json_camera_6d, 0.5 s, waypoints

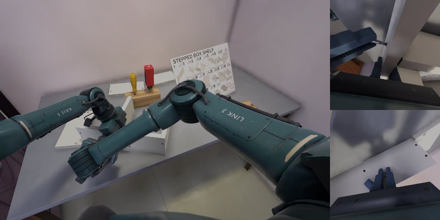R -215 132 593, -8 2 100, -95 -30 -7, 8. L -150 110 617, 41 72 56, 16 -66 73, 18. Base. Head -22 42. Camera 579, 0 -74 -67
{"right": {"position": [-0.215, 0.132, 0.593], "rotation": [-0.300, 0.953, -0.039, -0.951, -0.302, -0.069], "gripper": 0.008}, "left": {"position": [-0.150, 0.110, 0.617], "rotation": [-0.897, 0.216, 0.385, 0.156, -0.661, 0.734], "gripper": 0.018}, "base": [0.000, 0.000, 0.000], "head": [-0.382, 0.733]}

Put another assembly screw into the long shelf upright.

{"right": {"position": [-0.214, 0.130, 0.595], "rotation": [-0.306, 0.951, -0.038, -0.949, -0.308, -0.063], "gripper": 0.023}, "left": {"position": [-0.149, 0.108, 0.618], "rotation": [-0.897, 0.214, 0.387, 0.159, -0.660, 0.734], "gripper": 0.040}, "base": [0.000, 0.000, 0.000], "head": [-0.382, 0.733]}
